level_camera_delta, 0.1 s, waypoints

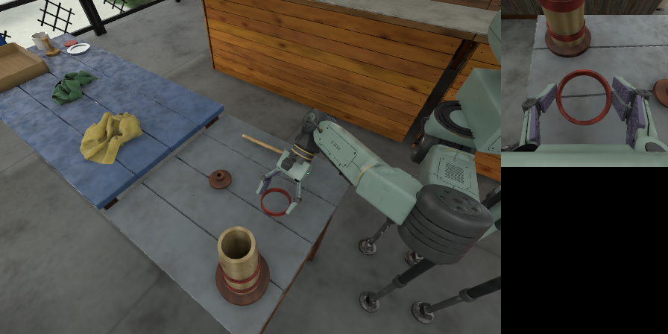R 51 640 395, -47 74 -48, -75 -4 66, 90. Base. Camera 736, -3 77 63, 100 4 0

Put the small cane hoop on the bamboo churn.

R488444476499498501493 B500500500
